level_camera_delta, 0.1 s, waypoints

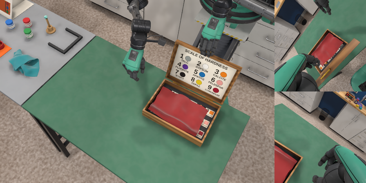R 11 897 665, 19 98 8, -50 17 -85, 15, tips 15 26 125, 15 68 126, 6 44 75, -10 40 66, -22 39 59. L 312 797 765, 34 93 16, 59 -34 73, 96, tips 15 12 123, 21 -106 124, 4 -106 125, -13 -106 121, -28 -103 103. Base. Camera 1122, 0 84 54, 100 0 0

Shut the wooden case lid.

R500500500501500499525t500481500i500518500m500500500r500500500l500500499 L499548490500499500500t500500500i499500500m500500500r500500500l500499499 B500501500
